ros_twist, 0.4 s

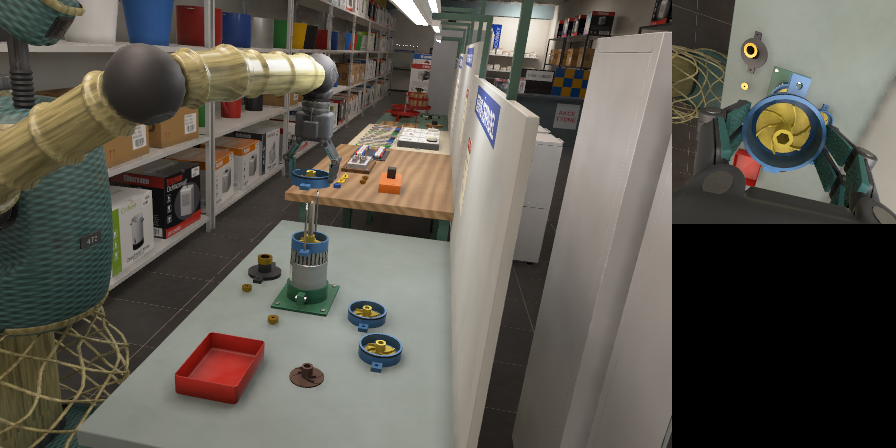R 611 272 1064, 0 0 -100, 99 15 -1, 89. Base. Camera 1058 -873 1359, -30 90 -32, 94 33 7

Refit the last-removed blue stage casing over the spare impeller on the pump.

twist: {linear: {x: 0.008, y: 0.012, z: -0.041}, angular: {x: 0.00, y: 0.00, z: 0.00}}
gripper: {position: 0.075}
cmd_vel: {linear: {x: 0.000, y: 0.000}, angular: {z: 0.000}}
